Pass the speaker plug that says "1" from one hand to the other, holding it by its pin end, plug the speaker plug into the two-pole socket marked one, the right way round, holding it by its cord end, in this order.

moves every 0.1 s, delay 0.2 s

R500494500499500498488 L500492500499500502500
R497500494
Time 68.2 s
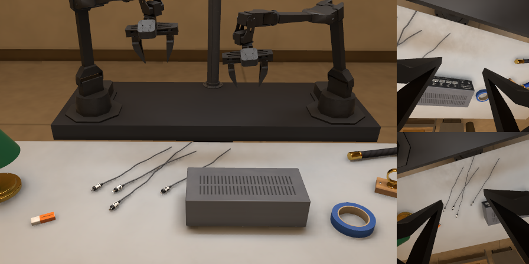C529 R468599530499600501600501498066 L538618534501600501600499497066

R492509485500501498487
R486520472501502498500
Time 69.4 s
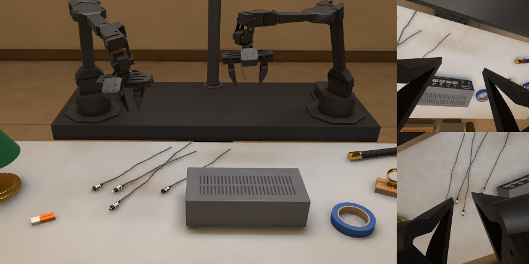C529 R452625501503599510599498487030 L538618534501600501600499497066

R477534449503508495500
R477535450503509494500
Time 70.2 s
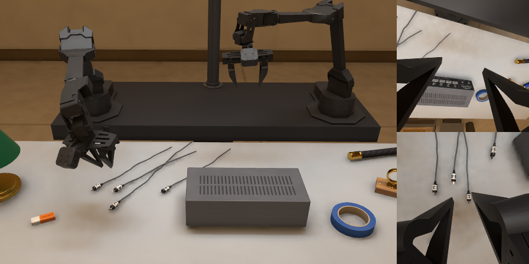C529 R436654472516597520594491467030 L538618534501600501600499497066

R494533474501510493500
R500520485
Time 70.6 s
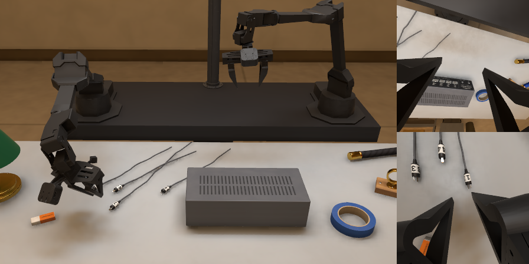C529 R430671460526594522588487454030 L538618534501600501600499497066

hold
R504494495498501499496
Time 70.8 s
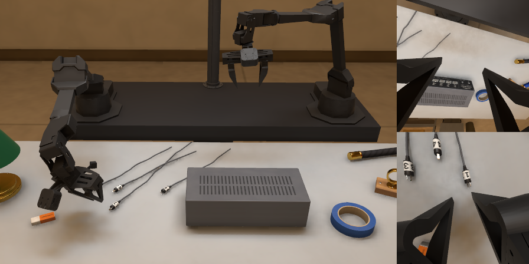C529 R431673459527594523587486453030 L538618534501600501600499497066

R509500499498500501500
R515506503499500503500
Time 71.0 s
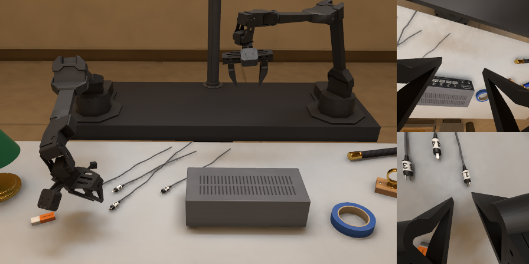C529 R431673459527594522587486452030 L538618534501600501600499497066

R519510505499499504500
R520509505
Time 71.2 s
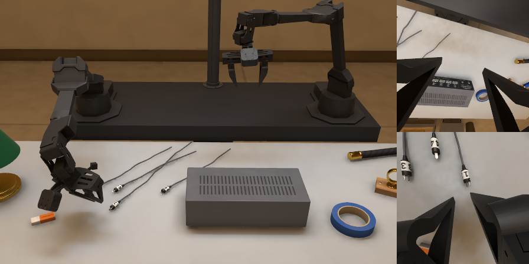C529 R431674459527594522587486452026 L538618534501600501600499497066

R515506503499499502500
R509503501
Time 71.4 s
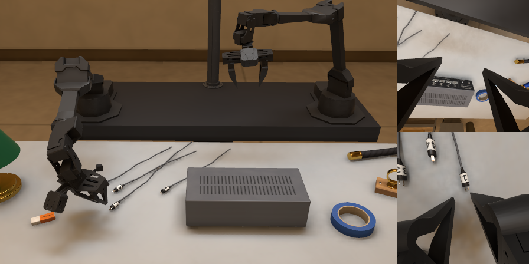C529 R434677460525594522587489452026 L538618534501600501600499497066

R503500499499501501500
hold
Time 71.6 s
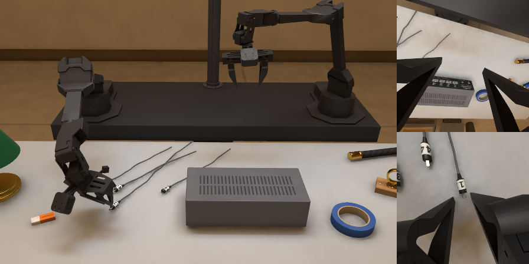C529 R437678461524594523588489453026 L538618534501600501600499497066

hold
hold
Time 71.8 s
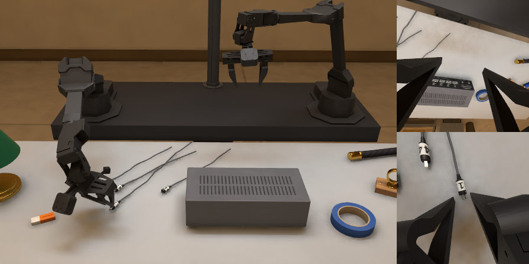C529 R437679461523595523587490452026 L538618534501600501600499497066

R505501499499500498500
R508505500499499497500
R509507500
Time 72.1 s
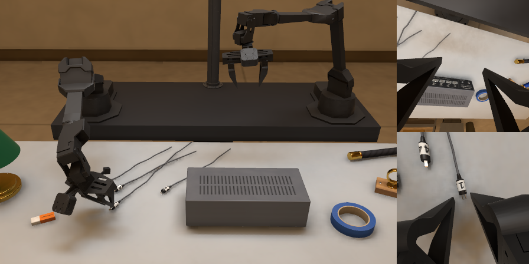C529 R437679461523595523587490452026 L538618534501600501600499497066

R509505500
R507501499
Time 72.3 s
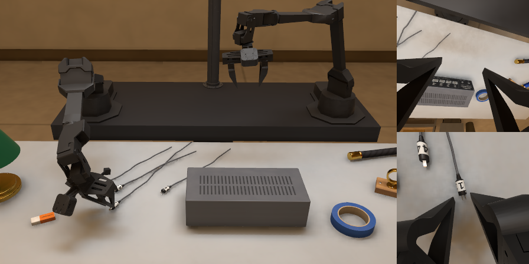C529 R437680461524594523587490452026 L538619534501600501600499497066

hold
hold
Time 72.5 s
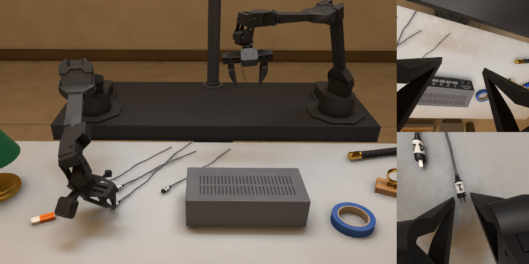C529 R438682461524594523587489453026 L538619534501600501600499497066

hold
R503496498498500499474
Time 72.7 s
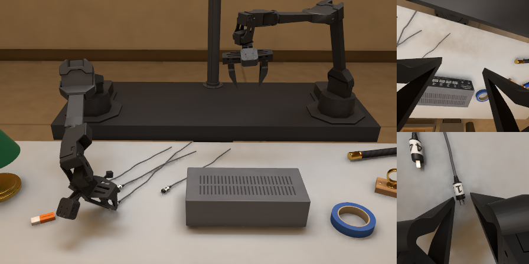C529 R439682461525594523587489453026 L538619534501600501600499497066

hold
hold
hold
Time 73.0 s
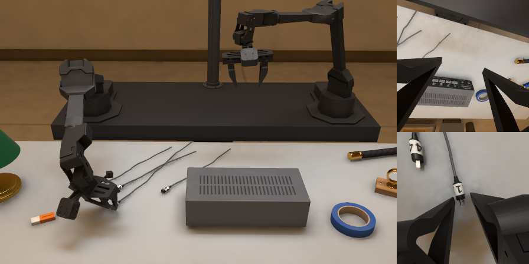C529 R439683461525594523587489453020 L538619534501600501600499497066

hold
hold
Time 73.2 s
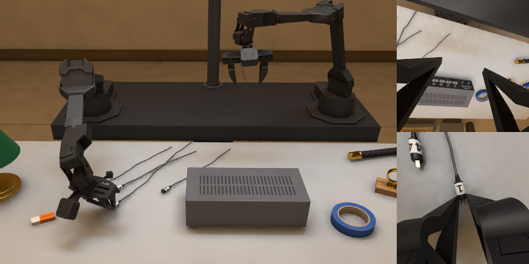C529 R439683461525594523587488452013 L538619534501600501600499497066

hold
hold
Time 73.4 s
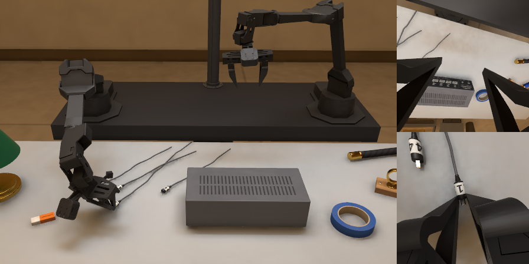C529 R439683461525594523587488452013 L538619534501600501600499497066

hold
hold
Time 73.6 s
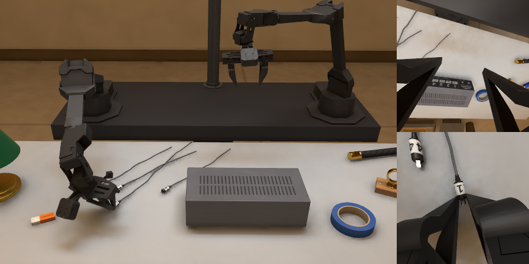C529 R439683461525594523587488452013 L538619534501600501600499497066

hold
hold
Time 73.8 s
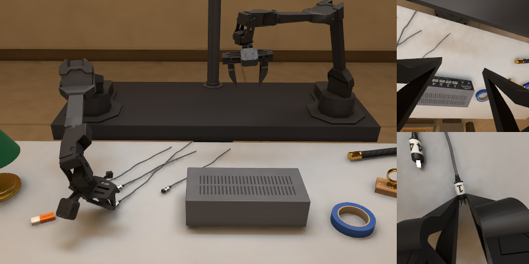C529 R439683461525594523587488452013 L538619534501600501600499497066

hold
hold
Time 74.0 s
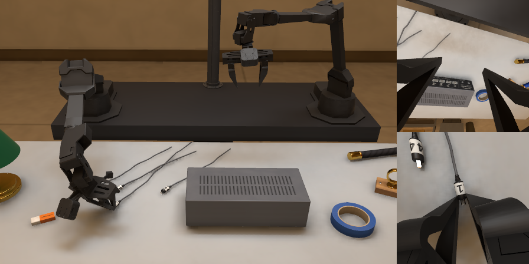C529 R439683461525594523587488452013 L538619534501600501600499497066

hold
hold
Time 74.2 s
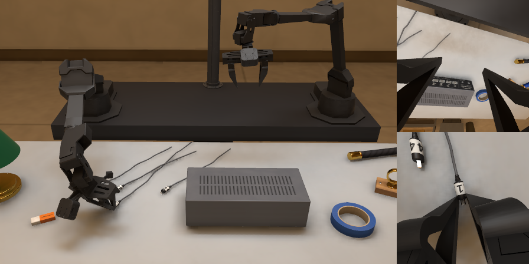C529 R439683461525594523587488452013 L538619534501600501600499497066

hold
hold
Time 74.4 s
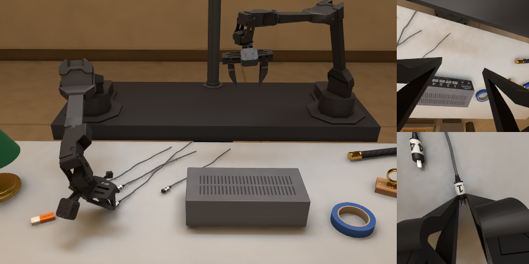C529 R439683461525594523587488452013 L538619534501600501600499497066

hold
hold
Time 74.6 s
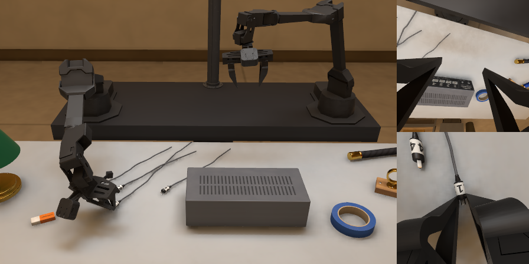C529 R439683461525594523587488452013 L538619534501600501600499497066

hold
R496483495497501499500 L497494492498500504470
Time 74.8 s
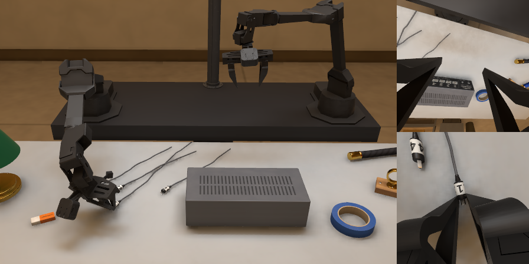C529 R439683461525594523587488452013 L538619534501600501600499497066

R489470492496502498500 L494495484498501506500
R480453488494504498500 L490498474497502510500
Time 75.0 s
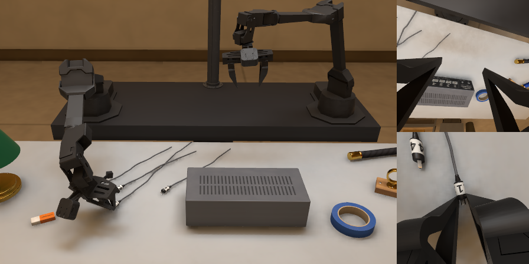C529 R439683461525594523587488452013 L538619534501600501600499497066

R473434484491506496500 L488500468496502512500
R476419483488505494500 L487499466495501514500
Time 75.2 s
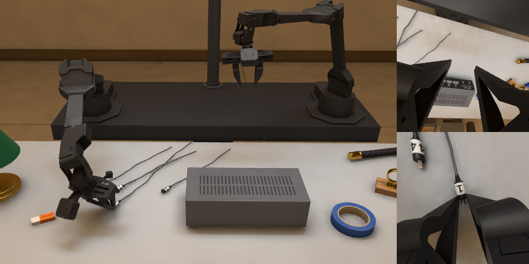C529 R439683462525594523587488452013 L537619533500600500600500496036

R486415487486503493500 L487497468495501515500
R505417494485499491500 L488497470495501514500
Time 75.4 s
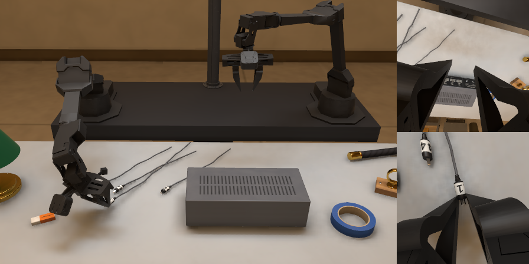C529 R435677460527594521586487450013 L536620528495600499600505495036

R524421501484495490500 L489499472494501514500
R541429505484492488500 L491500474494501513500
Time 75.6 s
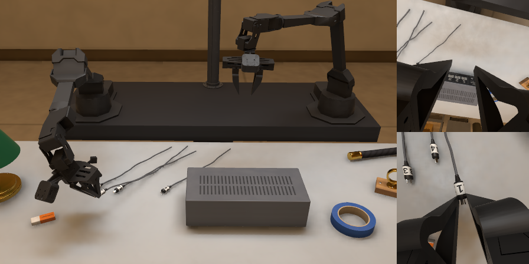C529 R431669458529594517584483448013 L534620524490599498599510494036

R553438509485490488500 L492500474494501513500
R561447512487488488500 L493498475493501513500
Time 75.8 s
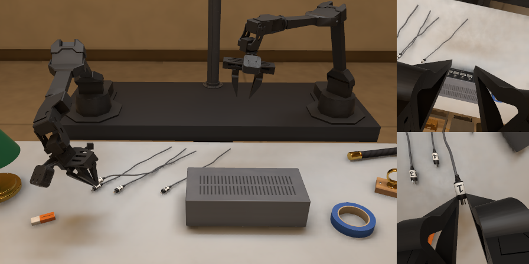C529 R432657458534593510583475451013 L532620518480598494598519493036

R564454515488487488500 L493497474493500513500
R565460516488487488500 L492495475492500514500
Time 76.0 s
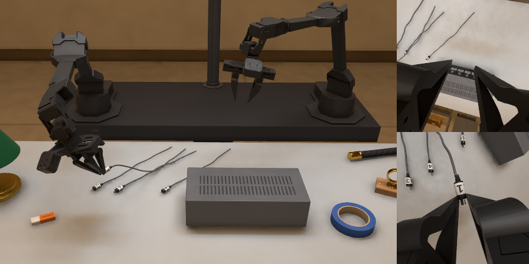C529 R437651459538592506584468455013 L531621515476597492597524492036

R564463516488488489500 L492493476492499514500
R565466518489489489500 L492493477491499513500
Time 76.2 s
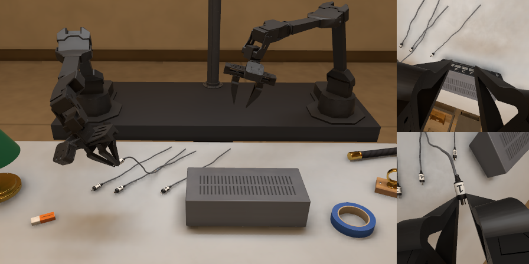C529 R446646461543590504584462463013 L530623511470595490595529490036

R566468520490488489500 L492492478491499513500
R567471521491488489500 L492492478490499513500
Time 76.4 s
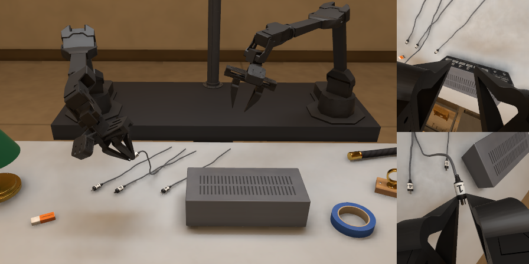C529 R459643464549587504584454473013 L528624506462591486592537489036

R568473522491488490500 L492491478490498513500
R568475521491488490500 L492492478490497512500
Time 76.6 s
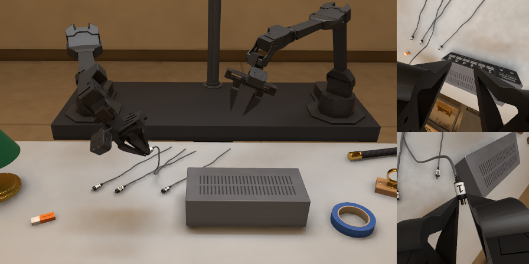C529 R469641467553585504584449480013 L527625503457588482590541488036

R568479521491488490500 L491493478489497512500
R568486521493488491500 L490496480489497511500
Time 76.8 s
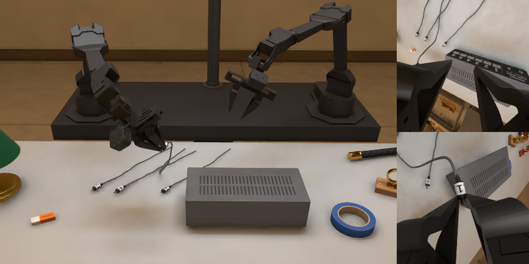C529 R477640470555583505583446485013 L525625500453586479588545486036

R565492521494489492500 L490499482489497510500
R556492518494491493500 L491502485491497508500
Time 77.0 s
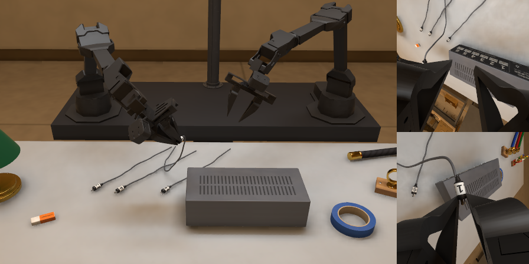C529 R491637474559580506581441495013 L524625496447580473585551485036

R544492514495493494500 L491503488493498506500
R528490507 L494501493
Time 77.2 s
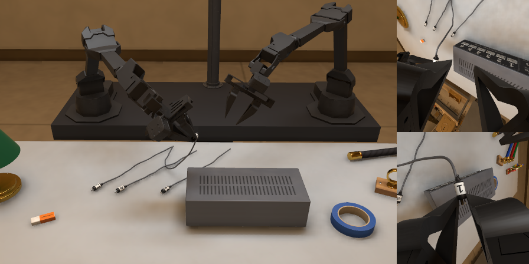C529 R501637478561578508579438501013 L522625493443576467582554483036

R514489501497498497500 L496498496497500503500
L497496499
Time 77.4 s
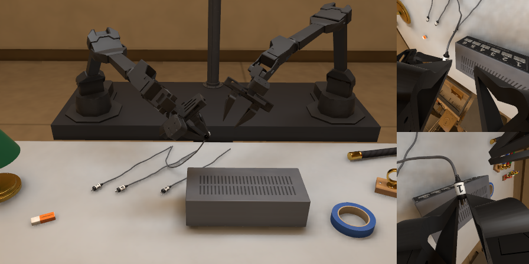C529 R507638480563577509577437505013 L521626491442573464581556483036

hold
hold
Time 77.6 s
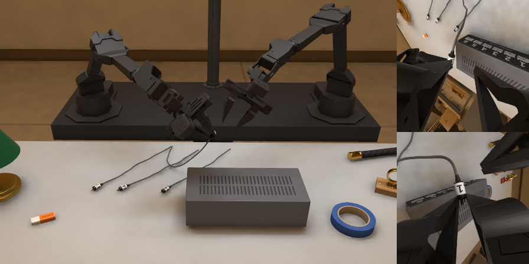C529 R512638482563577510576436508013 L520628490441571462580557482036

hold
hold
